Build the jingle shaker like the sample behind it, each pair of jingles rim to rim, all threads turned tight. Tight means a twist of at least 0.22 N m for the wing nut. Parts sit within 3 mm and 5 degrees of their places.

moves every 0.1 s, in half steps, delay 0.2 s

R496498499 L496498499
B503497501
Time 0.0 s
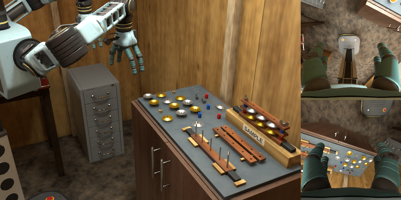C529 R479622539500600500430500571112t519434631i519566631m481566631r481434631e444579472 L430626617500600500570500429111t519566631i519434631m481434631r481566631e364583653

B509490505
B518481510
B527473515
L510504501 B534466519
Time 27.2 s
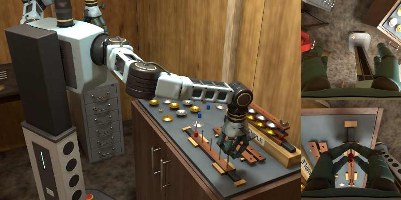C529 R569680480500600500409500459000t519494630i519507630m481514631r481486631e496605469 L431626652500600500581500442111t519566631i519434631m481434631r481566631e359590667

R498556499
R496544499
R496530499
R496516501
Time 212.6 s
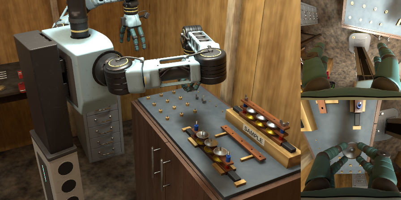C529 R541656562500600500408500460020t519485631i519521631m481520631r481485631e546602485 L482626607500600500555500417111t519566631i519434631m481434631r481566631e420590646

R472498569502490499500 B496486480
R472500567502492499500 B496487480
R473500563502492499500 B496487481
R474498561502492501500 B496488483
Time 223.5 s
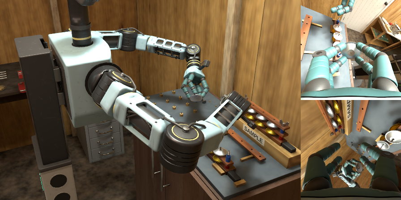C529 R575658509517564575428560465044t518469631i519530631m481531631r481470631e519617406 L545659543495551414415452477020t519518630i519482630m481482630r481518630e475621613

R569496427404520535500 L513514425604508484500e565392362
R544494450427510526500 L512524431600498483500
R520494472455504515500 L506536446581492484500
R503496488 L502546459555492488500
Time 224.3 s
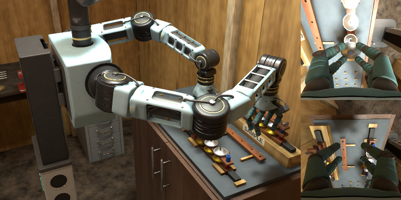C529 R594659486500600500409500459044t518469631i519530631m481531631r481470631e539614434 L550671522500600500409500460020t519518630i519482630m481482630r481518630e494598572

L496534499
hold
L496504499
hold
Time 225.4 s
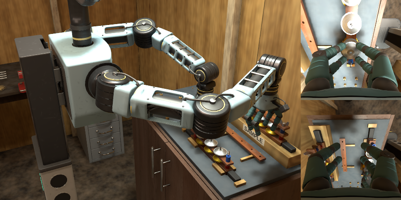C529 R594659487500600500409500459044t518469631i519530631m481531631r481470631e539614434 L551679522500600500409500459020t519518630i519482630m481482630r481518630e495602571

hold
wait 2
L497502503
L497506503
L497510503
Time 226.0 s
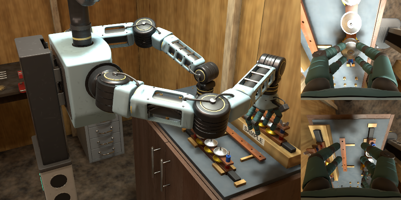C529 R594659487500600500409500459044t518469631i519530631m481531631r481470631e539614434 L550679522500600500409500459020t519518630i519482630m481482630r481518630e495602571

L495510503
L496512501
L496510501
L498510501
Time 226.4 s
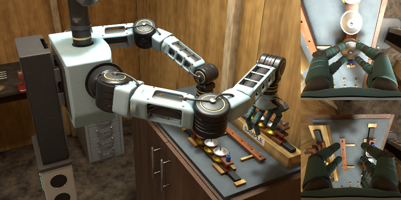C529 R594659487500600500409500459044t518469631i519530631m481531631r481470631e539614434 L550682523500600500409500459020t519518630i519482630m481482630r481518630e495603571

L498510501
L496510501
L496510501
L498510501
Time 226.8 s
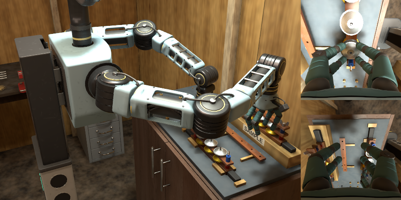C529 R594659487500600500409500459044t518469631i519530631m481531631r481470631e539614434 L550683523500600500409500459020t519518630i519482630m481482630r481518630e495604571

L498510501
L498510501
L496508501
hold
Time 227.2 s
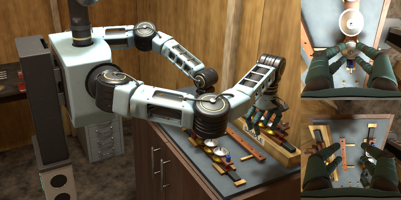C529 R594659487500600500409500459044t518469631i519530631m481531631r481470631e539614434 L550685523500600500409500459020t519518630i519482630m481482630r481518630e495605571

hold
L498500501
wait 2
Rt500501500i500499500m500499500r500501500 Li500511497m500510497r500489497
Rt500504499i500494499m500493499r500506499 Lt499499499i500505498m500504498r500495498
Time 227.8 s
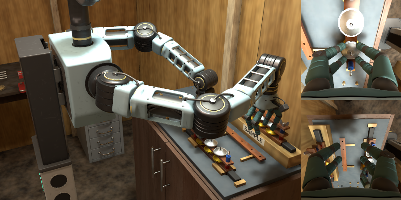C529 R594659487500600500409500459044t518469631i519530631m481531631r481470631e539614434 L550687523500600500409500459020t519518630i519482630m481482630r481518630e495606570

Rt500502500i500499500m500498500r500501500 Lt499506500i500496500m500495500r500505500
Rt500504499i500494499m500494499r500505499 Lt499510501i500491501m500490501r500510501
Rt500500501i500499500m500499500r500500501 Lt500510501i500489501m500489501r500511501
Rt500503499i500494499m500494499r500506499 Lt500506501i500492501m500492501r500508501
Rt500500501i500499500m500499500r500500501 Lt500502500i500496500m500497500r500503500
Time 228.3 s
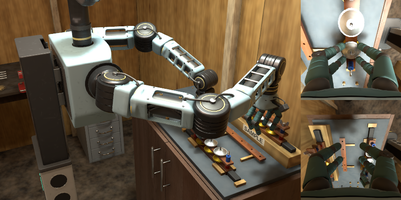C529 R594659487500600500409500459038t518472631i519527631m481527631r481473631e539614434 L550687523500600500409500459028t518523630i519479630m481479630r481521630e495606570

Rt500504499i500494499m500494499r500506499 Li500499500m500499500
Rt500501501i500502501m500502501r500499501 L498492501t500499500
L498478501
L496454501
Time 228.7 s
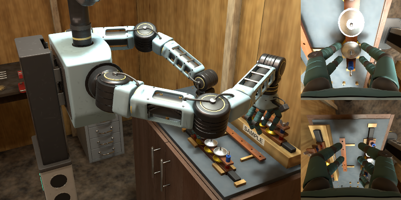C529 R594659487500600500409500459033t518474631i519523630m481523630r481476631e539614434 L550687523500600500409500459041t518529631i519472631m481472631r481528631e495606570

R496498501 L496420501
Rr500499500 L492394506500496500500
L480380522500484500500e484426531
L463384540500470500500e475418549
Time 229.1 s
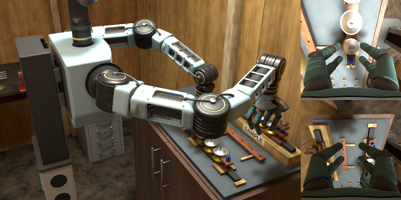C529 R594659487500600500409500459034t518475631i519525631m481525631r481475631e539614434 L550679523501600500409500459040t518528631i519472631m481472631r481528631e495602572

L442400563499450502500
R496500507 L425418582499436502500
R493506519 L416430594499428502500
R488516538 L412436599501426502500
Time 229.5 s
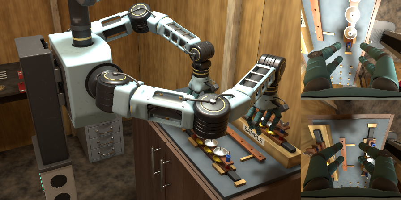C529 R593659487500600500409500459034t518475632i519525631m481525631r481475631e539614434 L545659528501600500416501445040t518528631i519472631m481472631r481528631e490587581

R481532565 L412440599501424504500e416442585
R475544588 L412440599501424504500e407446579
R471552604 L412440599499424502500e400456575
R472556606502500499500 L410440598499424502500e392466571
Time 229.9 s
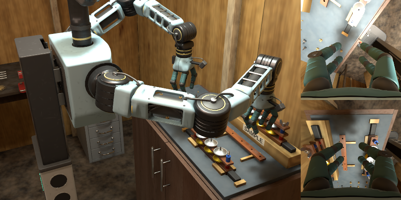C529 R592662493500600500409500459034t518475632i519525631m481525631r481475631e540616438 L531647545501600500448501414040t518528631i519472631m481472631r481528631e477575598

R478564602 L410442600499424502500e388476566
R485572589 L410442598501426504500e385486559
R496580569 L413442595501426504500e385496551
R505580551 L421448587501432504500e394506541
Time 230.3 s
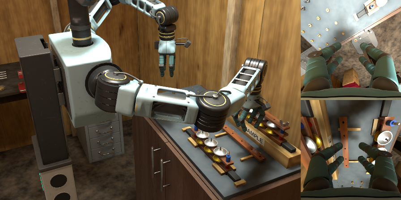C529 R588674514500600500409500459034t518475632i519525631m481525631r481475631e542621454 L514635565502600500498500400040t518528631i519472631m481472631r481528631e452567615

R508570531 L439458567501446502500
R508550517 L457472545501464502500
R505528505 L475486523501480502500
L490494508
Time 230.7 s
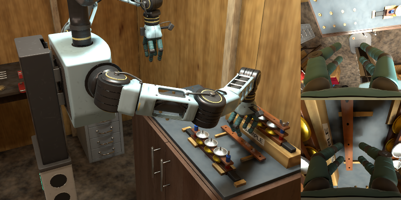C529 R588686522500600500409500459034t518475632i519525631m481525631r481475631e541625462 L502627579501600500533499405040t518528631i519472631m481472631r481528631e437568620

R501502498
hold
hold
hold
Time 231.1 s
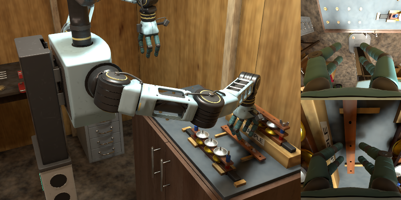C529 R589690523500600500409500459034t518475632i519525631m481525631r481475631e541627464 L499626582500600500541500409040t518528631i519472631m481472631r481528631e434569621

hold
R499498498 L499500498
R499498496
hold
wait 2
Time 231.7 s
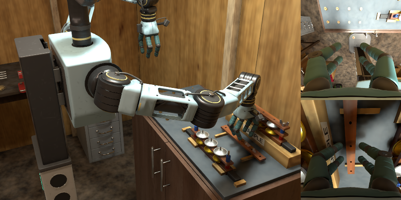C529 R589690523500600500409500459034t518475632i519525631m481525631r481475631e541627464 L499626581500600500541500409040t518528631i519472631m481472631r481528631e434569621

R499518498
R501536498498500499500
R501546498
R498542499
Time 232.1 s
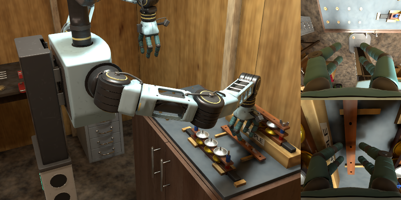C529 R590691523500600500409500459034t518475632i519525631m481525631r481475631e541627464 L499626581500600500541500409040t518528631i519472631m481472631r481528631e434569621

R498528499
hold
hold
hold
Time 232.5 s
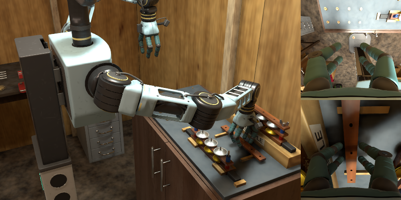C529 R590698523500600499409500459034t518475632i519525631m481525631r481475631e540630466 L500626582500600500541500409040t518528631i519472631m481472631r481528631e434569621

hold
Rt500506500i500495500m500494500r500506500
hold
Rt500506500i500495500m500494500
Ri500495500m500494500r500506500
Rt500503499i500496499m500496499r500504499
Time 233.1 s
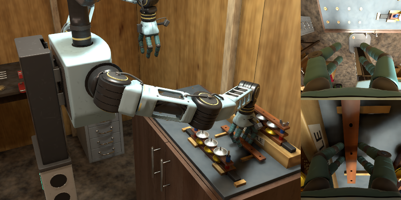C529 R590698523500600500409500459027t518479632i519522631m481522631r481478631e540630466 L500626581500600500541500409040t518528631i519472631m481472631r481528631e434569621

Rt500507498i500490497m500490497r500510497
Rt500511496i500484494m500484494r500516494
Rt500512495i500483493m500482493r500517493
R497488497
R497472497t500511496
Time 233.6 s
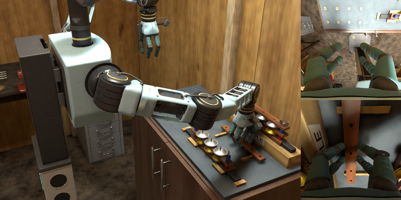C529 R590698523500600500409500459023t518481631i519520631m481520631r481481631e540630466 L500626581500600500541500409040t518528631i519472631m481472631r481528631e434569621

R493442496
R484408492
R458392481
R422400465
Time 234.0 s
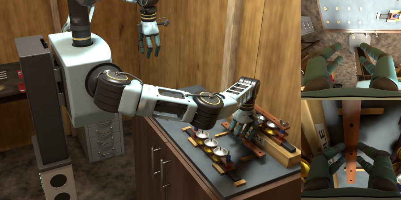C529 R589692523501600500409500459022t518482631i519520631m481520631r481481631e540628465 L500626581500600500541500409040t518528631i519472631m481472631r481528631e434569621

R394424454
R378450445e489488400
R389476450501500504500e486490418
R418502464e487502447
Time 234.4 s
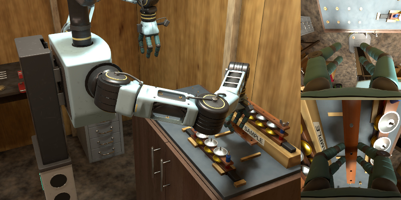C529 R576676517502600500409502459022t518482631i519520631m481520631r481481631e541623450 L499626581500600500541500409040t518528631i519472631m481472631r481528631e434569621

R452514479e492506475
hold
hold
hold
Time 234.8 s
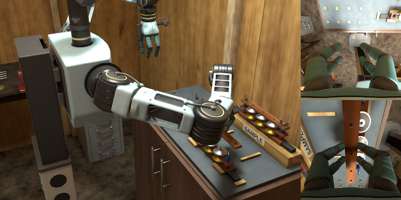C529 R562676511501600501409501459022t518482631i519520631m481520631r481481631e539623438 L499626581500600500541500409040t518528631i519472631m481472631r481528631e434569621

hold
hold
R495500497
R491500496499498502500
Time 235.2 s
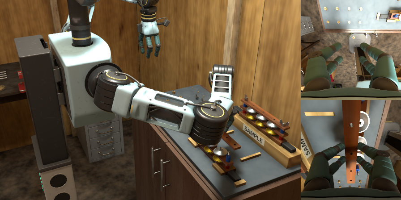C529 R562676511500600500409500459022t518482631i519520631m481520631r481481631e539623438 L500626581500600500541500409040t518528631i519472631m481472631r481528631e434569621

R489500495
R487500495
R487500495499498502500
R485500494
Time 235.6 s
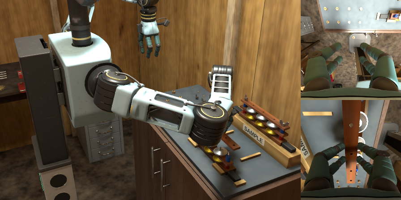C529 R561676511499600500409499458022t518482631i519520631m481520631r481481631e539623438 L500626581500600500541500409040t518528631i519472631m481472631r481528631e434569621

R485500494
R487500493498500501500
R487498493
R487498495
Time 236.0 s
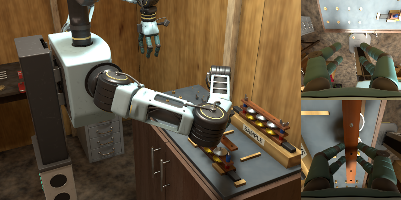C529 R559676510498600500409498458022t518482631i519520631m481520631r481481631e538623436 L500626581500600500541500409040t518528631i519472631m481472631r481528631e434569621

R489502495
R491506496
R495510497
R496510499
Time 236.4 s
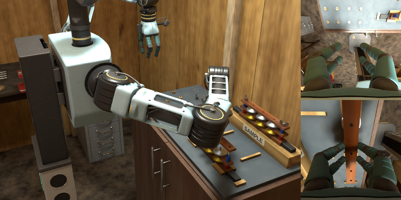C529 R557677509498600499409497458022t518482631i519520631m481520631r481481631e538623436 L500626581500600500541500409040t518528631i519472631m481472631r481528631e434569621

R498512499
R498512499
R498512499t500510497i500483494m500482493
R498512499
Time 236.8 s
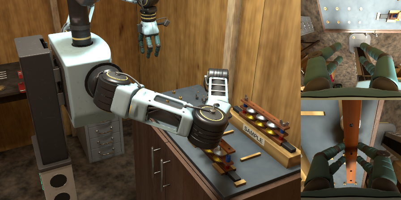C529 R557679509498600499409497458022t518482631i519520631m481520631r481481631e538624435 L500626581500600500541500409040t518528631i519472631m481472631r481528631e434569621

R498512499
R498512499
R498510499
R498510499
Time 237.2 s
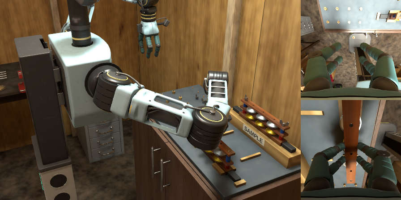C529 R557681509498600499409497458023t518481631i519520631m481520631r481481631e538625435 L500626581500600500541500409040t518528631i519472631m481472631r481528631e434569621

R498510499
R499510498
hold
hold
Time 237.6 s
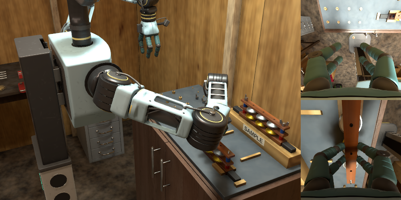C529 R557683509497600499409497458023t518481631i519520631m481520631r481481631e537625436 L500626581500600500541500409040t518528631i519472631m481472631r481528631e434569621

hold
Rt500507498i500487496m500486495r500512496
Rt500502500i500496499m500495499r500504499
Rt500499500i500501500m500501500r500499500
Rt500497500i500503500m500503500r500497500
Rt500496500i500505500m500505500r500496500
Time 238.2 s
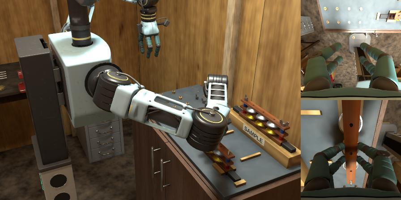C529 R557684509498600499409497458024t518480631i519521631m481520632r481480631e537626435 L500626581500600500541500409040t518528631i519472631m481472631r481528631e434569621

R498500499
Rt500497500i500501500
hold
R498496499i500499500r500499500
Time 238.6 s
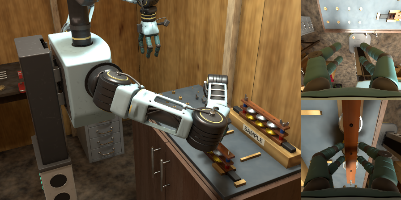C529 R557684508498600499409497458032t518477631i519525631m481524632r481477631e537626435 L500626581500600500541500409040t518528631i519472631m481472631r481528631e434569621

R498486499i500501500
R498470499i500501500
R498444499
R498426499
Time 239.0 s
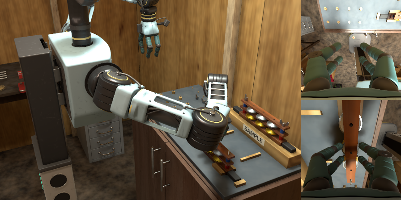C529 R557683509498600499409497458033t518475631i519525631m481525632r481475631e537626435 L500626581500600500541500409040t518528631i519472631m481472631r481528631e434569621

R498430499
R498446499
R498470499
hold
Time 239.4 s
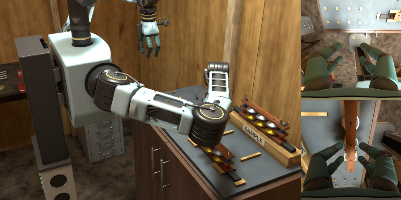C529 R557670508498600499409498458034t518475631i519525631m481525632r481475631e538621435 L499626581500600500541500409040t518528631i519472631m481472631r481528631e434569621

hold
hold
B500501501
B501505507
B504513520
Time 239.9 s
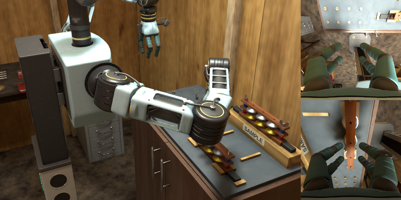C529 R557669509498600499409497458034t518475631i519525631m481525632r481475631e538621435 L500626581500600500541500409040t518528631i519472631m481472631r481528631e434569621

B506523534
B508533547
B509540558
B510546566
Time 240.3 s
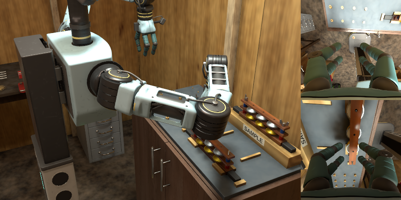C529 R556669520497600499412497453034t518475631i519525631m481525632r481475631e541621447 L495625589500600501546501411040t518528631i519472631m481472631r481528631e427569627

B510549570
B511550572
B510548571
B510546567
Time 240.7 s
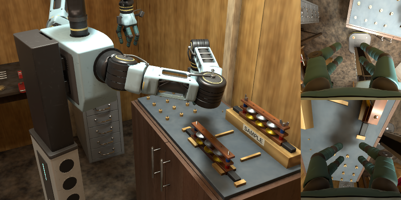C529 R545669564498600498423497437034t518475631i519525631m481525632r481475631e546621488 L472626620500600500562500422040t518528631i519472631m481472631r481528631e398569642

B509541559
R499498496502500501500 B508534550
B506526538
B504517525
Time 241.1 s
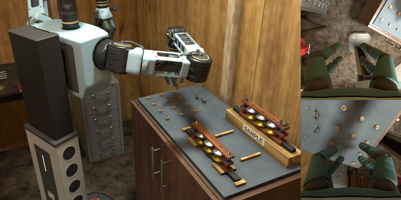C529 R525669605498600498437497422034t518475631i519525631m481525632r481475631e542621531 L442626645500600500577500436040t518528631i519472631m481472631r481528631e366569652

B502507511
hold
hold
hold
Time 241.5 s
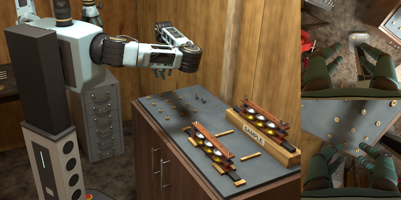C529 R515669620498600498444498417034t518475631i519525631m481525632r481475631e538621547 L429626654500600500582500443040t518528631i519472631m481472631r481528631e353569654

hold
hold
hold
hold
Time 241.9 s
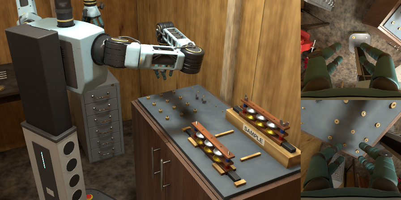C529 R516669620498600498444498417034t518475631i519525631m481525632r481475631e538621547 L430626653500600500582500442040t518528631i519472631m481472631r481528631e353569654

hold
R514502495t500505500i500495500m500494500r500505500
R531506492500498500500
R557514486500486500500t500505500i500495500r500505500
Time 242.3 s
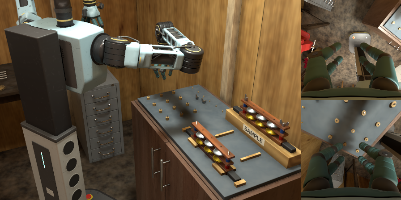C529 R516669620498600498444498417034t518475631i519525631m481525632r481475631e538621547 L430626653500600500582500442040t518528631i519472631m481472631r481528631e353569654

R577520483500468500500t500502499i500497499m500495498r500504499
R577522483502434501500t500506498i500491498m500490497r500509497
R569520483502404501500t500501500i500499500m500499500r500501500
R559518487502386501500t500499501m500502501
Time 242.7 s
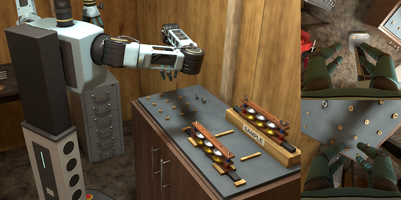C529 R524671618498600498451497413024t518480631i519520631m481520631r481480631e538621544 L429626653500600500582500442040t518528631i519472631m481472631r481528631e353569654

R557516488502380501500
R555516488502378501500
R555516486502376501500
R555518486502376501500r500499500
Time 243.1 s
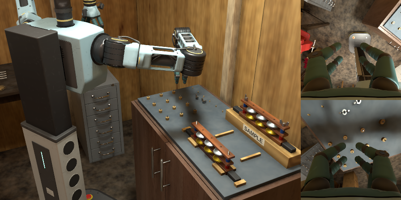C529 R536675616498600498512498401021t518481631i519519631m481518631r481482631e539620540 L430626653500600500582500442040t518528631i519472631m481472631r481528631e353569654

R555518486502376501500
R555518488502378501500
R555516488502378501500
R555518488502376499500
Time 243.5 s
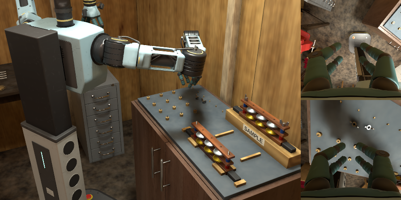C529 R548679613499600498583500444022t518481631i519519631m481519631r481481631e539620538 L430626653500600500582500442040t518528631i519472631m481472631r481528631e353569654

R553522487504378499500
R551532488504384501500
R544540489502396501500
R533544492502430499500
